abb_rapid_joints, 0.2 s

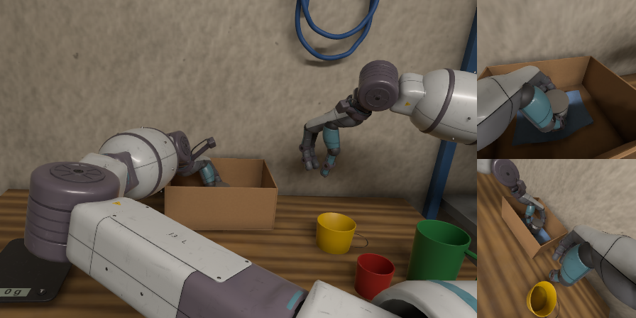R joints 136 23 -84 96 -104 75 -131, 770 115 1097, 0 -1 -100, 88 47 -1, 26, tips 21 35 153, 30 81 155, 6 82 154. L joints -47 124 72 75 118 -37 18, 930 350 937, 0 -54 -84, -100 -1 0, 58, tips 21 -20 153, 29 -98 154, 6 -99 155. Torso joints 331. Camera -117 417 1447, 93 -11 -35, -9 -99 7
T_ROB_R: MoveAbsJ [136.3,23.1,-83.7,96.5,-104.2,74.8,-131.5], vmax, fine, tool0;
T_ROB_R: g_MoveTo 26.0;
T_ROB_R: Set_thumb [21.2,34.9,153.1];
T_ROB_R: Set_index [30.2,81.0,154.7];
T_ROB_R: Set_middle [5.7,81.6,154.2];
T_ROB_L: MoveAbsJ [-47.0,124.3,72.4,75.1,118.3,-37.5,18.3], vmax, fine, tool0;
T_ROB_L: g_MoveTo 58.1;
T_ROB_L: Set_thumb [21.0,-20.0,153.2];
T_ROB_L: Set_index [29.5,-98.0,154.3];
T_ROB_L: Set_middle [5.6,-99.0,154.6];
Set_torso [330.7];

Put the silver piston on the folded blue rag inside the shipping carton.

T_ROB_R: MoveAbsJ [136.4,23.2,-83.7,96.6,-104.2,74.8,-131.4], vmax, fine, tool0;
T_ROB_R: g_MoveTo 26.5;
T_ROB_R: Set_thumb [21.4,34.9,153.2];
T_ROB_L: MoveAbsJ [-47.4,124.2,72.3,75.2,118.4,-37.0,18.1], vmax, fine, tool0;
T_ROB_L: g_MoveTo 43.6;
T_ROB_L: Set_thumb [22.4,-39.1,150.1];
T_ROB_L: Set_index [29.1,-85.7,152.6];
T_ROB_L: Set_middle [5.9,-91.8,152.9];
